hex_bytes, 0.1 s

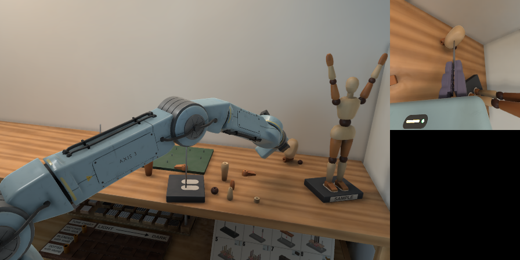R 312 417 1033, 50 47 73, 70 -71 -2, 3. Camera 541, 1 34 94, 100 -2 0

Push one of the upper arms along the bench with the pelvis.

8068107F67FA806801FFF
